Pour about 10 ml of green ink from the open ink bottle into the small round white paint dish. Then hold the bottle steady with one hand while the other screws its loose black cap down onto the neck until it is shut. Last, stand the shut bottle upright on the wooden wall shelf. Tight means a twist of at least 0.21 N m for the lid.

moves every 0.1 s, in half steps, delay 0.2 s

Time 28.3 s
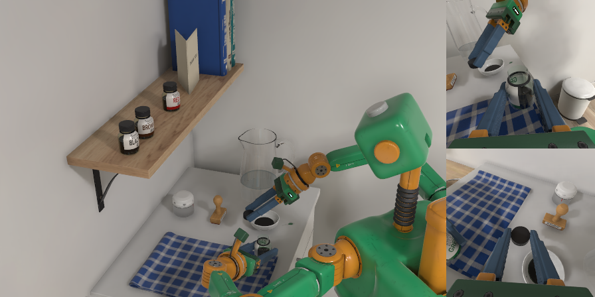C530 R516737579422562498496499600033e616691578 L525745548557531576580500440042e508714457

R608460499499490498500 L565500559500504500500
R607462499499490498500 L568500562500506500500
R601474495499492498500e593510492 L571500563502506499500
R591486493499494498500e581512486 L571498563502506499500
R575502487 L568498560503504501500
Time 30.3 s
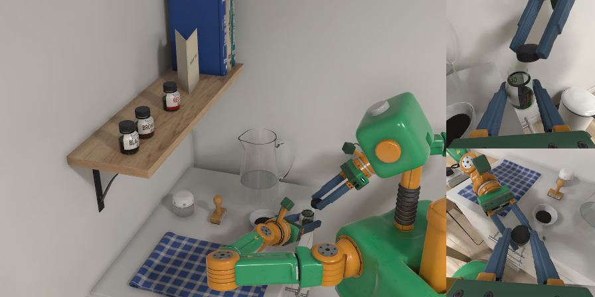C530 R554730576423563490487500599033e651693578 L555747577564531570574500432042e495715491

R493510499
R501512497
R502512499
R502512499
R502508499
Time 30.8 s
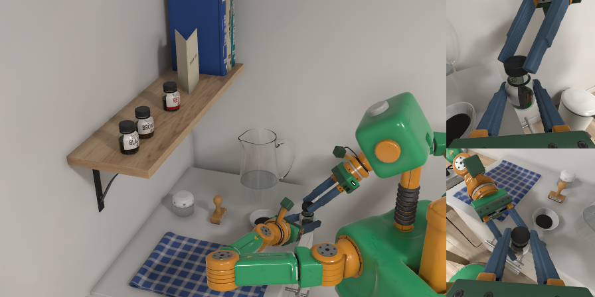C530 R550733576423563490487500599033e647692580 L555747577564531570574500432042e495715491

hold
R503500497
hold
hold
hold
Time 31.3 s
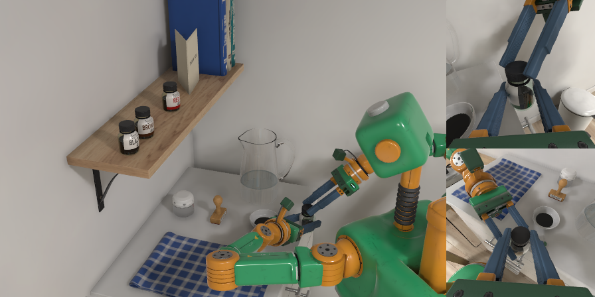C530 R550734576423563490487500599033e647693580 L555747577564531570574500432042e495715491

R502500499
R502500499500500500514
hold
hold
hold
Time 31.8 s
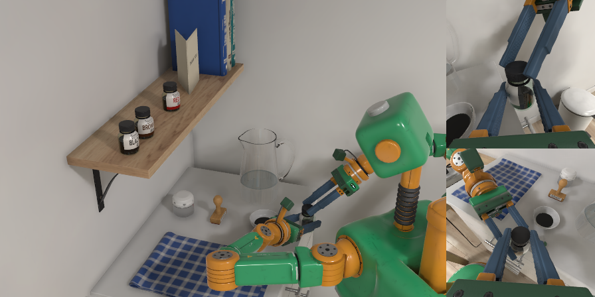C530 R550734576423563490487500599040e647693580 L555747577564531570574500432042e495715491

R501500497500500496500
R504502498502500488500
R504502498503500477500
R504504498505500465500
R504506500507500456500
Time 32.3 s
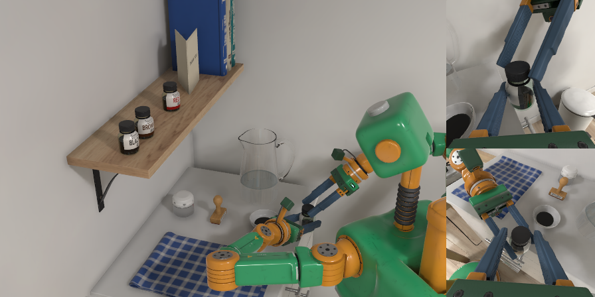C530 R550735576425566491487500599047e645692580 L555747577564531570574500432042e495715491

R504506500508500448500
R506504499507500447500
R506504499507500447500
R507504501508498448500
R507504501509496450500
